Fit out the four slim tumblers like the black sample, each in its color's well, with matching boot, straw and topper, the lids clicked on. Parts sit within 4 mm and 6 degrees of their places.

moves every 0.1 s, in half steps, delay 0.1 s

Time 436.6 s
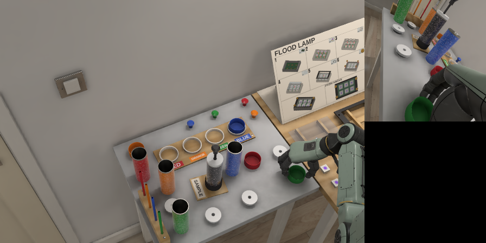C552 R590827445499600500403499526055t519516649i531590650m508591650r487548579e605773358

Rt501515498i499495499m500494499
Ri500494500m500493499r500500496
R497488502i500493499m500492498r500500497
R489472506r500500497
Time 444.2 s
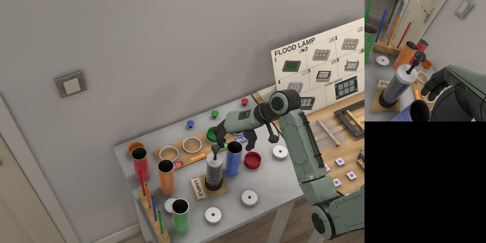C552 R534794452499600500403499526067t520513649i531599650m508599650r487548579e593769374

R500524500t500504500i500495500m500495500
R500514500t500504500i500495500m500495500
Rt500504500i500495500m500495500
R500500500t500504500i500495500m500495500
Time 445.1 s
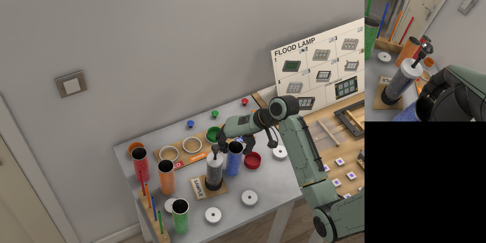C552 R534800452499600500403499526048t520520649i531587650m508587650r487548579e593770372

Rt501518497i499492499m500492498
R500486503t501518497i499490499m499490498r500500497
R501468507t501518497i499490498r500500497
R503454530r500500497
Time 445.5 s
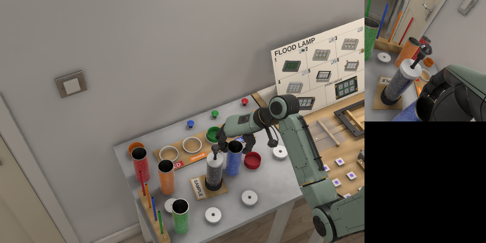C552 R534798452499600500403499526045t520522649i531587650m508587650r487548575e593770373

R507446558m500491497r500501497
R513446581r500501497
R518454590
R520472596r500501497
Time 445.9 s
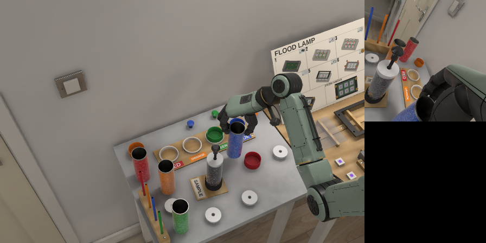C552 R536787466499600500403499526045t520522649i531586650m508586650r487549571e591765385

R519488602
R518500600
R517508599r499502499
R512514577
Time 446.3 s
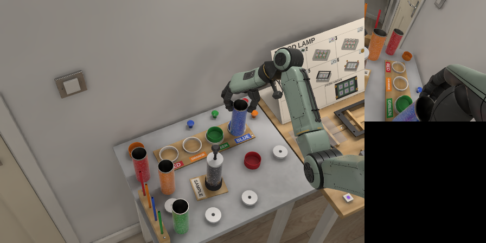C552 R540785488500600499403500526045t520522649i531586650m508586650r487550568e590755404

R507514548
R503510520
R501504504
hold
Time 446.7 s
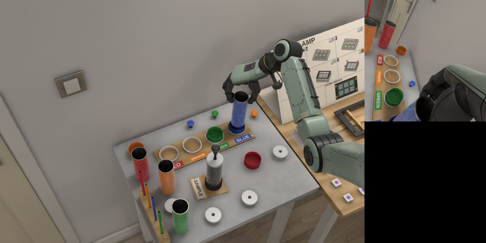C552 R542788498499600499403500526045t520522649i531586650m508586650r486552568e590749413

hold
R497504500
R497506500
hold
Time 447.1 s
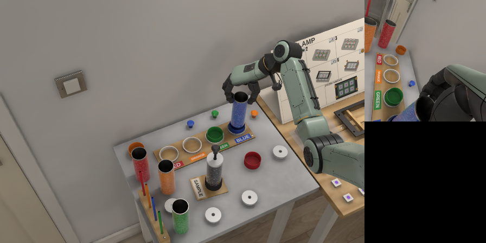C552 R541789498499600500403499526045t520522649i531586650m508586650r486552568e590749412

R500500500
hold
hold
R500502500
R499504498
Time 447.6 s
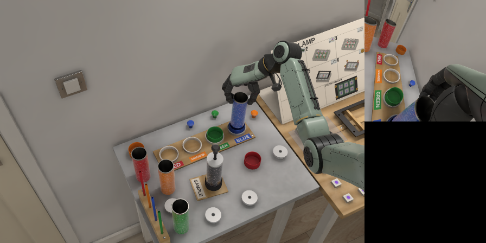C552 R541789498499600500403499526045t520522649i531586650m508586650r486552568e590749412

R499510498
R500514500
R498518501
R497520500
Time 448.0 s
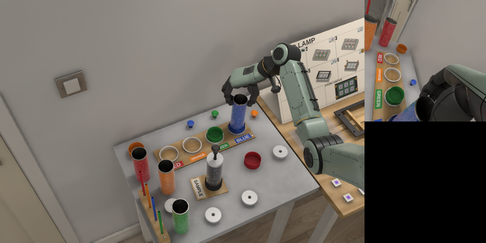C552 R541792498499600500403499526045t520522649i531586650m508586650r486552568e590749412

R499520498499500498500
R499518498
R498512501
R500506500
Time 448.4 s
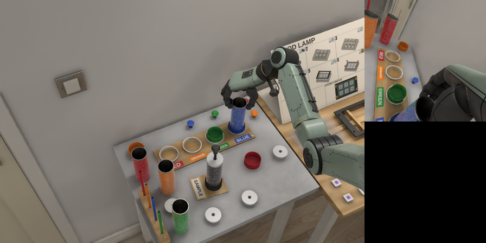C552 R541796498500600499403500526045t520522649i531586650m508586650r486552568e589749412

R500500500
hold
Rt500519496
hold
R500500500t500514498i499493499m500494499
Rt500505500i500498500m500498500
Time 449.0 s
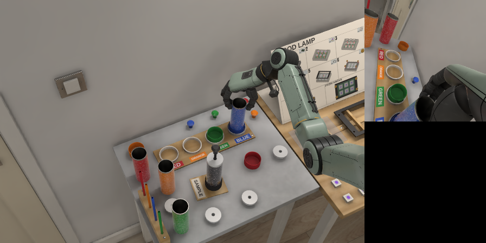C552 R541797498500600500403500526045t519522649i531586650m508586650r486552568e589749411

Rt501500500i500501500m500501500
Rt500499500
Ri500501500
Rt500499500i500501500m500501500
Rt500497500i500503500m500503500
Rt500494500i500508500m500509500r500498503
Rt500492500i500510500m500511500r501497507
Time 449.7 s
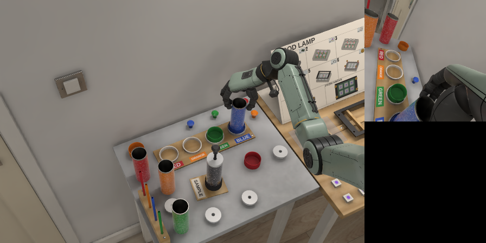C552 R541797498500600500403500526052t519518649i531590650m508590650r486552568e589749411

Rt500491500i500511500m500511500r501497508
Rt500494500r501499507
Rt500498500r500500505
hold
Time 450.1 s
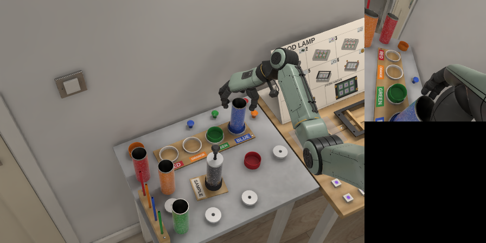C552 R541797498500600500403500526073t519509649i531602650m508602650r487549577e589749411

Rr500500502
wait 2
R500496500
R500474500
R503452498
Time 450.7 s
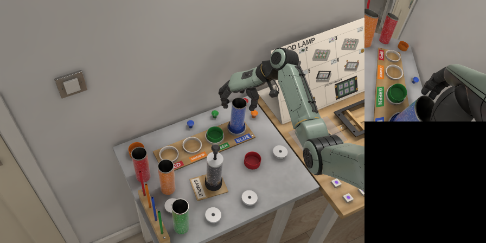C552 R541797498500600500403500526073t519510649i531602650m508602650r487549579e589749411

R513448490
R525460477
R548474454
R567488437
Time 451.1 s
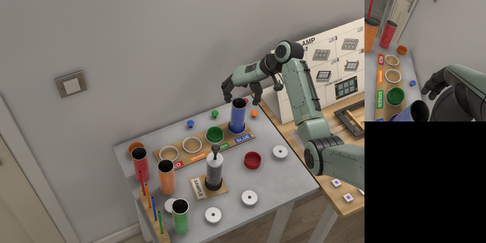C552 R544787495500600500403500526073t519510649i531602650m508602650r487549579e590750410

R572516430
R571544434
R565566444
R561578455
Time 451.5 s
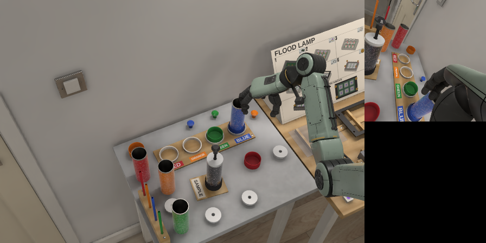C552 R557788483500600501403500526073t519510649i531602650m508602650r487549579e598760397

R557584463
R556586468500500500500
R553588474
R547584479
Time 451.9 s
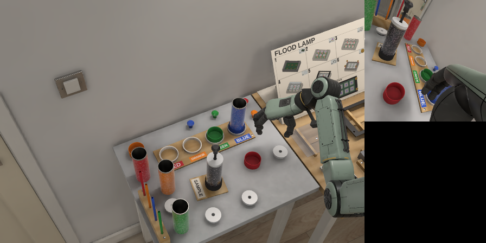C552 R572807473499600500403499526073t519510649i531602650m508602650r487549579e603766385

R532568485
R518548491
R508524497
R502506499
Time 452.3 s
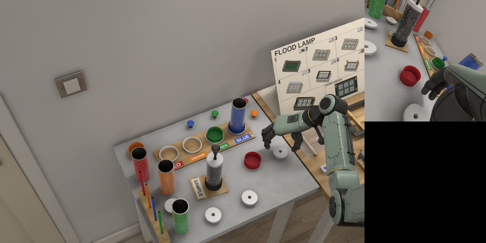C552 R579822469499600500403499526073t519510649i531602650m508602650r487549579e605768380

hold
hold
R501506502t500501500i499499500m500498500
R501516502t500505500i499495500m500495500
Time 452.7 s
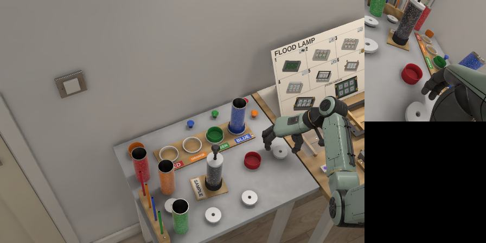C552 R579823469500600500403500526073t519510649i531602650m508602650r487549579e605768380

R500522500
R498522501t500504500i500495500m500495500
R500520500t500504500i500495500m500495500
R500514500t500504500i500495500m500495500
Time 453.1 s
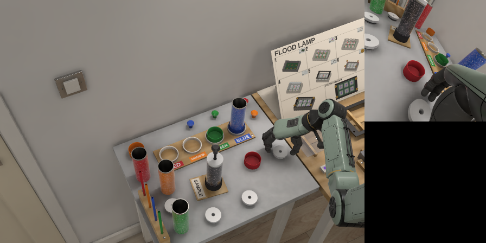C552 R579828469500600500403500526064t519514649i530597650m508597650r487549579e605768380

Rt500504500i500495500m501495500
R500502500t500504500i500495500m501494500
Rt500504500i500495500m500495500
Rt500504500i500494500m500494500
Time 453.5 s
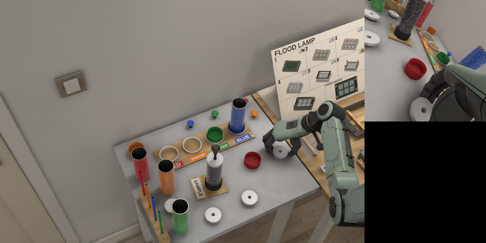C552 R579829469500600500403500526053t520519649i530591650m508591650r487549579e605768380

Rt500504500i500494500m500494500
Rt500501500i500499500m500499500
Rt501514498i500494499m500495498r500500499
Rt502528494i499488497m499489496r500500496
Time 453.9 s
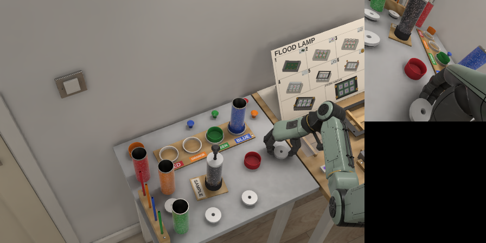C552 R579829469500600500403500526048t520520649i531587650m508587651r487549579e605768380

R500496500t503537490i498482496m499483494
R497480502i498483495r500500496
R489462506t503536490i498480495m500481494r500500497
R472442517r500500497
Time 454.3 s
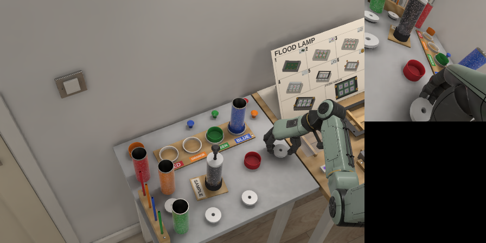C552 R579827469500600500403500526044t520523648i531586650m508586650r487549575e605768381

R457430526r500500497
R449424532r500501497
R446420535
R449418532t504537489r500501497
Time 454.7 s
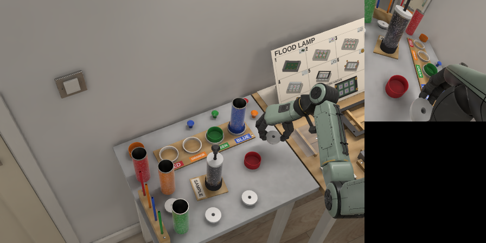C552 R569811475500600500403500526043t519523649i532585650m508585650r487550571e603766386

R454416531
R459414532
R460416534r499501498
R452438543
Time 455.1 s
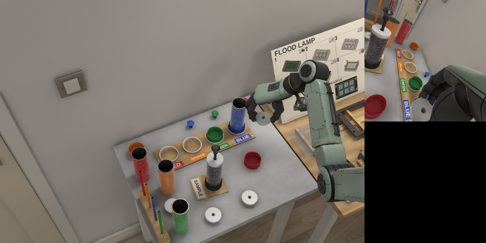C552 R561794482500600500403500526043t520523649i532586650m508585650r487550569e599761396

R441462551
R432482556
R432494556
R451506541
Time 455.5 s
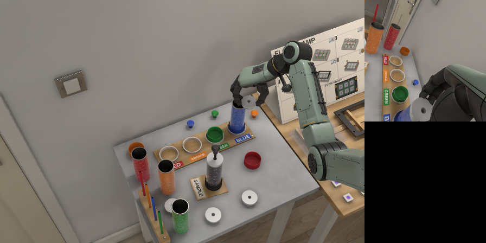C552 R546785494500600499403500526043t520523649i532586650m508585650r486551567e592752408

R472512522
R491510507
hold
hold
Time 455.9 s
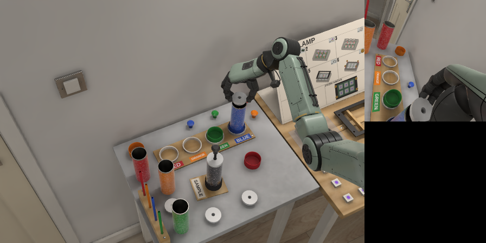C552 R540786498500600500403500526043t520523649i532586650m508585650r486551567e589748413

R500500500
R500502500
R500508500
R503516500
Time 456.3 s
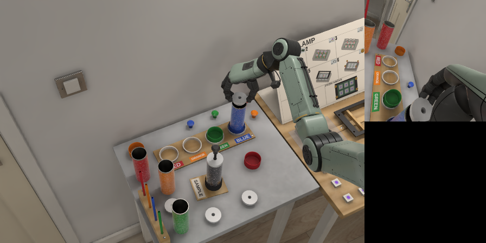C552 R540787498500600500403500526043t520523649i532586650m508585650r486551567e589748413

R503518500
R500516500
R500514500
R500514500
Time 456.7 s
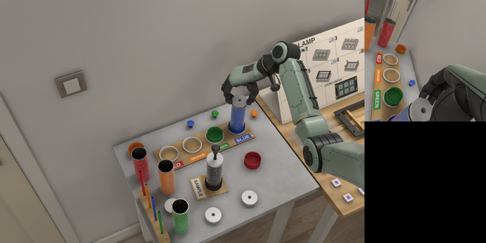C552 R541791498500600500403500526043t520523649i532586650m508585650r486551567e589748413

R500514500
R502518499
R502524499
R500530500
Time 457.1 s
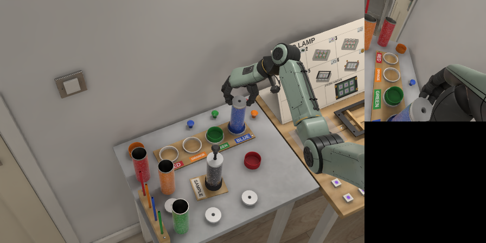C552 R541792498499600501403499526043t520523649i532586650m508585650r486551567e589749412

hold
R502528499
hold
hold
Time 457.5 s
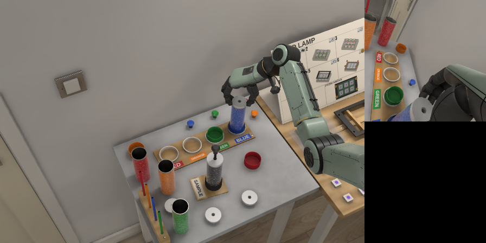C552 R541792498499600501403499526043t520523648i532585650m508585650r486551567e589749412

R500520500t501519496i498491498m500491497
R500512500t500499500i500499500m500499500
R501506502i500501500m500501500
R503502500
R502500499t500501500i500501500m500501500
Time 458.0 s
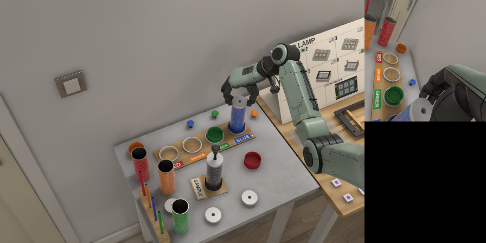C552 R541792498500600500403499526047t520520648i532586650m508586650r486551567e589749412

R502496499t500501500i500501500m500501500
R502480499t500497500i500505500m500505500r500500501
R501462494t500494500i499509500m500510500r500498506
R504462469t500491500i499511500m500512500
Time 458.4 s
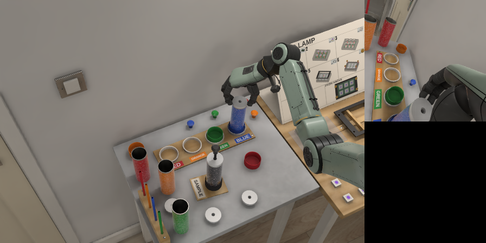C552 R541790498500600500403500526050t520520648i532589650m508588650r486551567e589749412

R511476440t500491500i499511500m500511500r501499506
R519498421498498501500t500492500i499509500m500509500r501499507
R526522413498496501500t500496500m500505500
R527552421499492498500r500499504
